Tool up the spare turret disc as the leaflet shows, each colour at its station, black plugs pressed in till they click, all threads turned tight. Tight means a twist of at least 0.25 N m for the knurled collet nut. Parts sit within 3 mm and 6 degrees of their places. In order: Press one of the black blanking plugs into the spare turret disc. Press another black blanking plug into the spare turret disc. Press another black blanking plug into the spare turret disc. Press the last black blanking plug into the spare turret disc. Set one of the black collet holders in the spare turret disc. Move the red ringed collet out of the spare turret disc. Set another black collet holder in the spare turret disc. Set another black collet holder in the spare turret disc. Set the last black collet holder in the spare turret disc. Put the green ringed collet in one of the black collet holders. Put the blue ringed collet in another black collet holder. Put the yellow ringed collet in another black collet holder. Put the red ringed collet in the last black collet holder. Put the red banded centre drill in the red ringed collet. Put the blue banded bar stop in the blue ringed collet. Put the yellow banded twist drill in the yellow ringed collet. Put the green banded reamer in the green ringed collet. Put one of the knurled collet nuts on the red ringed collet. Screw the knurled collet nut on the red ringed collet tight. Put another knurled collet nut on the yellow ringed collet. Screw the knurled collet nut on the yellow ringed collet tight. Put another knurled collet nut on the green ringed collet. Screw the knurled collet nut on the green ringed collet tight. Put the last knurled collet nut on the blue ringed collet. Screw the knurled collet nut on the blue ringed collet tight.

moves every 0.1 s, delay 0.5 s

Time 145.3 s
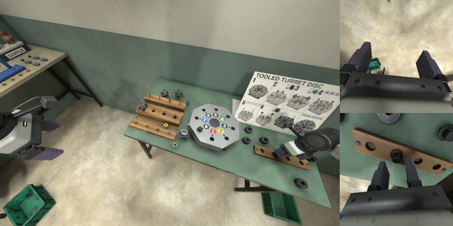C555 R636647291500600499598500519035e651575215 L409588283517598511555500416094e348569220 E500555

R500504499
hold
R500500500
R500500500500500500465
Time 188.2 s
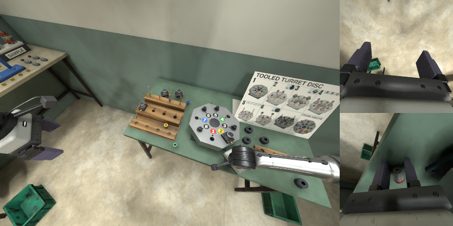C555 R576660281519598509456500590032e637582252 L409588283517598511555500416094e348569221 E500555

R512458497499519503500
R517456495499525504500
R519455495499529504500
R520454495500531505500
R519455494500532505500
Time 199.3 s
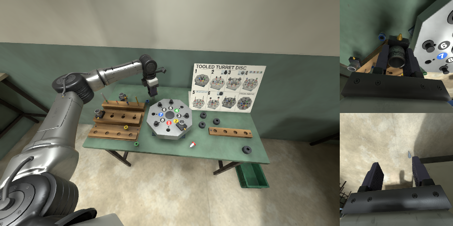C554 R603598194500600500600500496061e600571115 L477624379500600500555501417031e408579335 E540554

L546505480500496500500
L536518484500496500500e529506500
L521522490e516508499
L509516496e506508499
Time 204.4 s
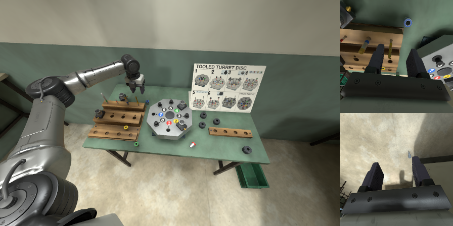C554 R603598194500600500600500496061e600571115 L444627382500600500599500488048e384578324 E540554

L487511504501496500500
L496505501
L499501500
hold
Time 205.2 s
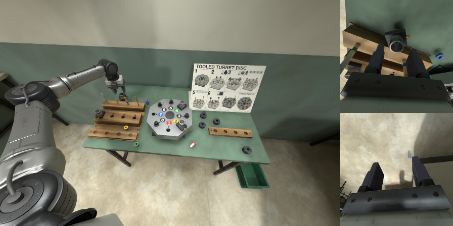C554 R603598194500600500600500496061e600571115 L415637391500600500599500517048e377579319 E540554

L501522500
L501518500
L500511501e503499503
L499505501
L500501501500500500500
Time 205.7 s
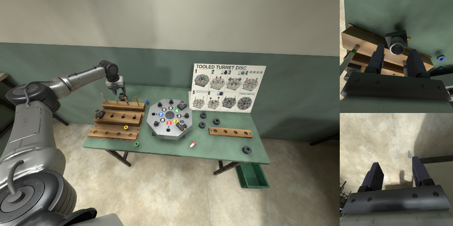C553 R607594193500600500600500498061e606567113 L416637386500600500598500518048e380576314 E540554

hold
L500500499500500500460
L500499499500500500460
L500499500500500500460
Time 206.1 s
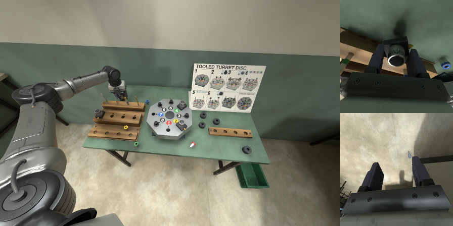C554 R603598194500600500600500496061e600571115 L415647391500600500599500517048e379581321 E540554

L500500501500500500460
L500500500500500500463
hold
hold
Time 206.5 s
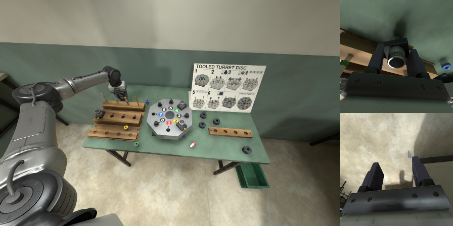C553 R604593196500600500600500497061e602567116 L416643392500600500599500517048e380576321 E540554

hold
hold
hold
L500491500
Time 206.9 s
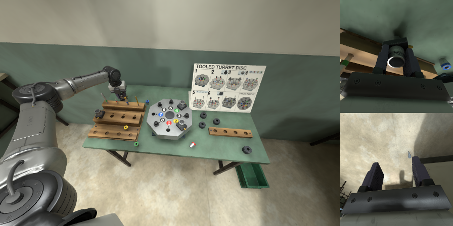C553 R606592197500600500600500497061e604566118 L417642393500600500599500517031e381575322 E540554

L500480500500501500500
L500461501501504500500
L501445501501507500500
L506440496500514499500
L513443490500522500500
L524453481500528500500
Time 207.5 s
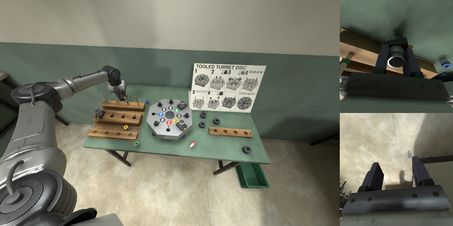C553 R604593195500600500600500497061e602567116 L416639392500600500599500516031e380575321 E540554

L535464472500531500500
L542478465500533500500
L545489462499533500500
L547496460499533500500
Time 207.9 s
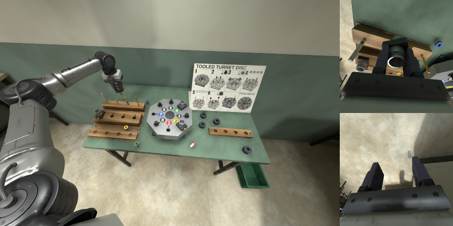C553 R604593196500600500600500497061e602567116 L418616389500600501600500496031e377571319 E540554

L548500460500533500500
L549502459499533500500e513500511
L549503459499533500500e517500513
L549503459500533499500e521500515
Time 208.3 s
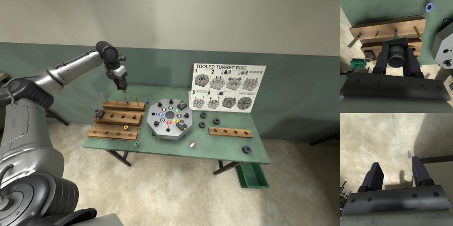C553 R604593196500600500600500497061e602567116 L435606375500600501587500450031e377570319 E540554

L548504459500533499500
L547503460499533500500
L548503460499533500500
L549503459500533500500
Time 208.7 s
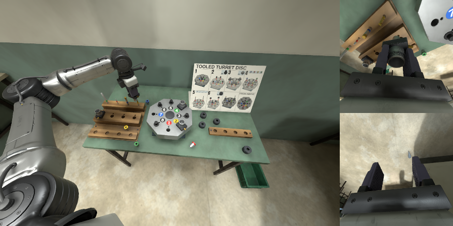C554 R603598194500600500600500496061e600571115 L454611357500600501553501415031e381575322 E540554

L547505460500533500500e545502518
L543511463500531500500
L537515469500527500500
L525517479499519500500
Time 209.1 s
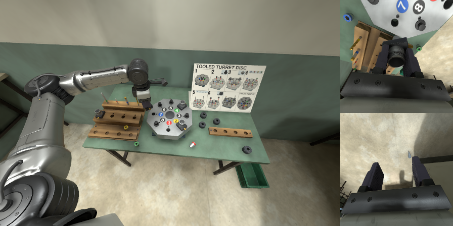C553 R604593196500600500600500497061e602567116 L476609340500600500506500400031e395572330 E540554

L513515489499510500500
L504508496
hold
hold
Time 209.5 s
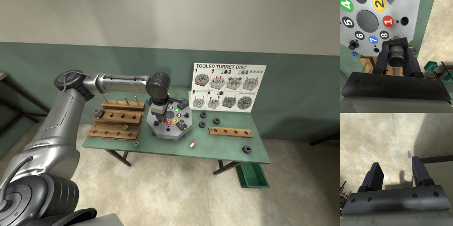C553 R604592196500600500600500497061e602567117 L494613324500600501461501408031e414574337 E540554

hold
hold
L500501501
L500503501500501500500
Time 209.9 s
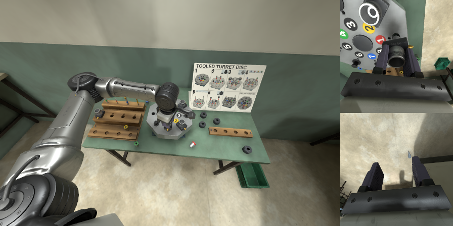C553 R604593196500600500600500497061e602567116 L498617321500600500453500412031e418576338 E540554

L500505500
L500506500
L499508500
L499509501
L500510500
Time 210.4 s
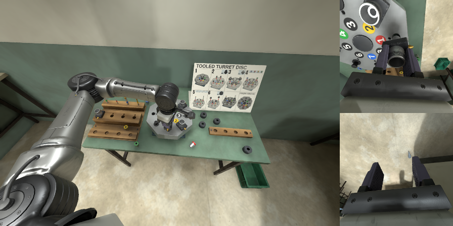C553 R604593196500600500600500497061e602567116 L498618321500600500453500412031e418577337 E540554

L500510500
L500509500
L500509500
L500508500
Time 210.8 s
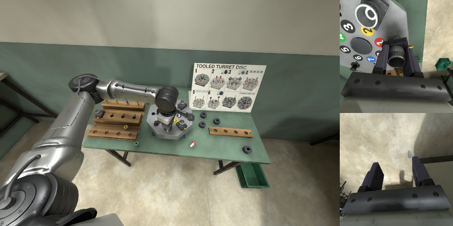C553 R604593196500600500600500497061e602567116 L497622321500600500453500412031e417578337 E540554

L500506500
hold
L500500500
hold
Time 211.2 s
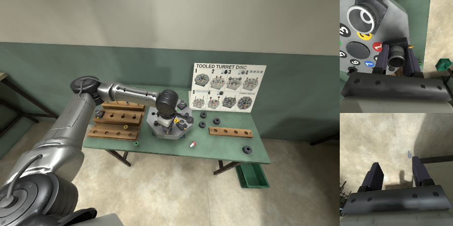C553 R604593196500600500600500497061e602567116 L497627321500600500453500412031e417581337 E540554

hold
L500500500500500500510
L500500500500500500509
hold
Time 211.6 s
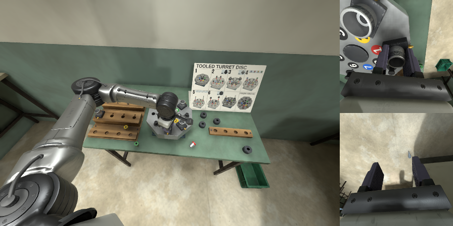C553 R604593196500600500600500497061e602567116 L497629321500600500453500412031e417581337 E540554

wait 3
L500496500
L500488500
L495477502500497500500
L487467504500493500500
L473469507500485500507
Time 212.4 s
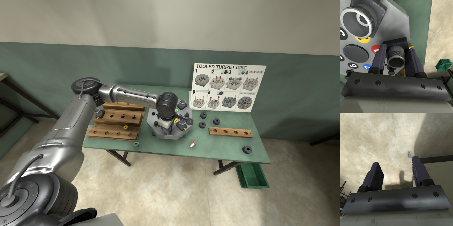C553 R604593196500600500600500497061e602567116 L498629321500600500453500412040e417581337 E540554

L458481512500476500500e455485488
Re500498499 L447495515500470500500e444489481
L443502517500468500500
L442506517500468500500
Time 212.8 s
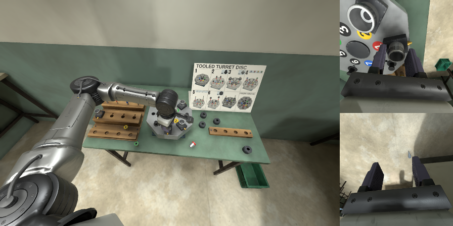C553 R604593196500600500600500497061e602567116 L496622322500600500456500410040e415578337 E540554

L442507517500468501500
L442506517500468501500
L442507517500467500500
L443507517500468500500
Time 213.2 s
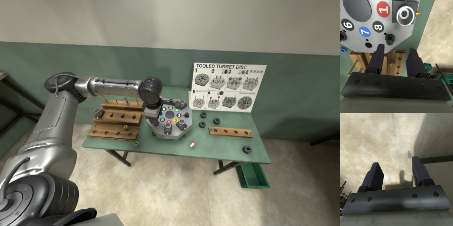C553 R606591197500600500600500497061e604565118 L478613328500600500491500400047e393571330 E540554

L442507517500468500500
L442506517500468500500
L442506517500468500500e475492465
L442506518500467500500e480496469
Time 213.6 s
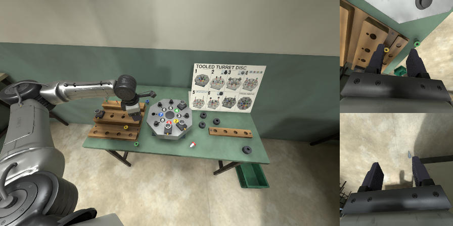C553 R604593196500600500600500497061e602567116 L452618335500600500539500408047e370570313 E540554

L443507517500467501500e484496473
L444509516500468501500
L446511516500470500500
L456511513501475500500
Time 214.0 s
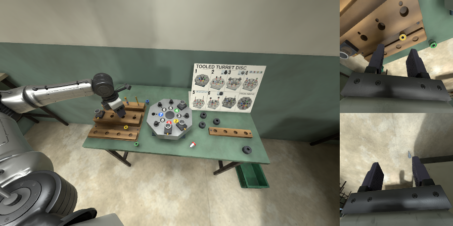C553 R604593196500600500600500497061e602567116 L427621342500600500578500437047e357566297 E540554

L472512508501483501500
L486509505500491501500
L495504502
hold
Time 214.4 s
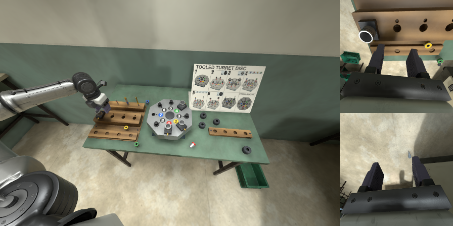C554 R603598194500600500600500496061e600571115 L401630349500600500598500482047e350569286 E540554

hold
L501506500
L501513500
L500520500
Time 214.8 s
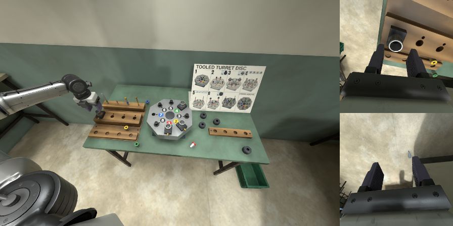C554 R603598194500600500600500496061e600571115 L389634352500600500600500504047e349568284 E540554

L500523500
L500518500
L500511500
L500505500
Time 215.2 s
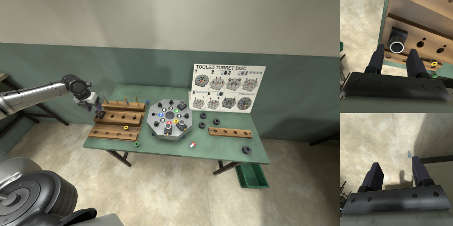C554 R603598194500600500600500496061e600571115 L390636352500600500600500504047e349568285 E540554

hold
hold
L500500500500500500460
L500500500500500500460
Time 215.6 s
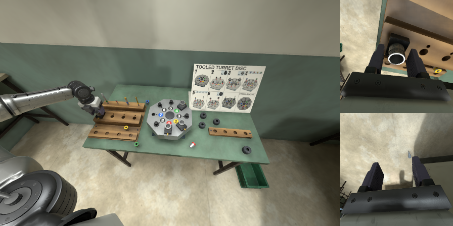C554 R603598194500600500600500496061e600571115 L390644352500600500600500504047e350569287 E540554

L500500500500500500460
hold
L500500500500500500460
L500500500500500500463
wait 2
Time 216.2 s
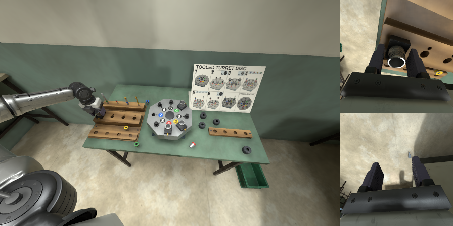C554 R603598194500600500600500496061e600571115 L389645352500600500600500504046e350569287 E540554

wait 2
L500494500
L500487500
L500476500e496502492
L502466501500501500500
L510460500500506500500
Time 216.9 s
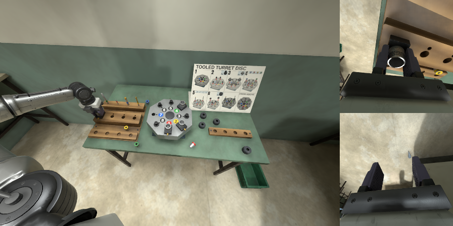C554 R603598194500600500600500496061e600571115 L390645352500600500600500504031e350569287 E540554

L522459500500513500500
L538467499500522500500
L550477498500528500500
L557487497500530499500
